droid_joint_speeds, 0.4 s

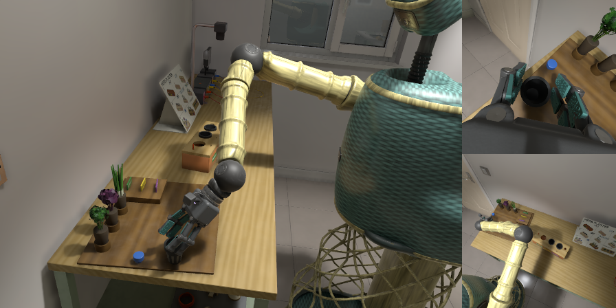R joints 106 -7 67 102 50 52 91, 625 410 87, 52 45 -72, 65 -76 0, 58. Torso joints 657. Base. Camera 349 1071 735, 18 -87 -47, -97 -24 8

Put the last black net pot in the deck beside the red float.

[0.06, 0.06, 0.03, 0.06, 0.05, 0.01, -0.01, 0.50, 0.000, 0.000, 0.000, 0.000]
